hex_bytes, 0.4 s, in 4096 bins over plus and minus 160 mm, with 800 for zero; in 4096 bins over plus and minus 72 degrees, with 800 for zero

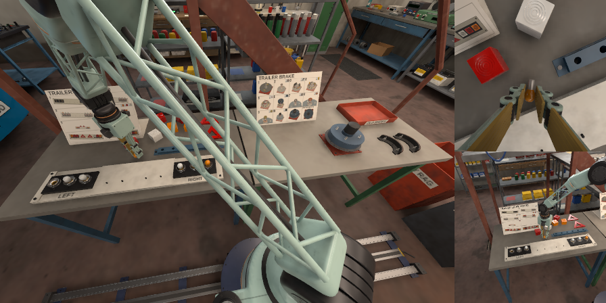R -491 634 514, 0 100 0, 91 0 -41, 24. Base. Camera 675, 0 77 64, 100 0 0

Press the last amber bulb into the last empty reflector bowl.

8747C6893800800800E5B800800800
